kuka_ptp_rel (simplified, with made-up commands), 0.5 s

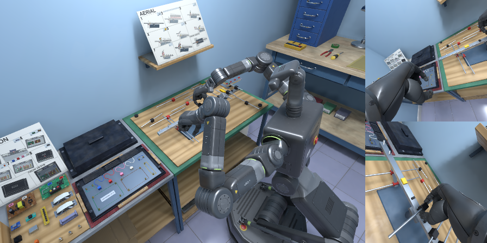R joints 124 19 -98 92 81 -68 58, 560 22 974, 0 -1 -100, 94 34 0, 12, tips 15 28 124, 15 65 125, 7 45 63, -10 42 56, -22 41 51. L joints 143 80 -74 121 95 -106 45, 361 360 1122, 10 0 -99, -99 -10 -10, 15, tips 15 -26 124, 16 -68 125, 6 -44 74, -10 -40 66, -22 -40 60. Torso joints 170. Base. Camera -60 848 1739, 52 -55 -66, -76 -64 -6

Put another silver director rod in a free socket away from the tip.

R: PTP_REL {A1 0.10, A2 0.33, A3 -0.72, A4 1.94, A5 -2.64, A6 0.60, A7 2.68}
R: GRIP(0.0)
L: GRIP(14.8)
